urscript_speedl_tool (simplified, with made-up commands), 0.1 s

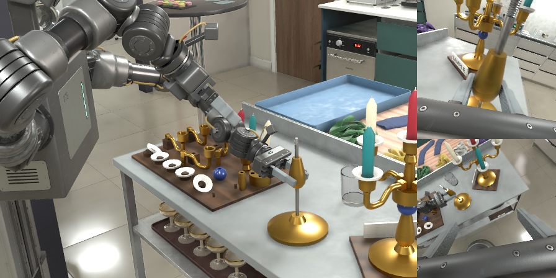R -3 364 1024, 56 78 28, 35 8 -93, 110. L 194 722 1408, 67 26 -69, -72 -2 -70, 44. Camera 889, -3 39 92, 100 7 0

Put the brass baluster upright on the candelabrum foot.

right: speedl(in_tool([0.000, 0.000, 0.000, 0.00, 0.00, 0.00]), a=5)
right: rq_move(0)
left: speedl(in_tool([-0.182, -0.005, 0.045, 0.00, 0.00, 0.00]), a=5)
left: rq_move(164)
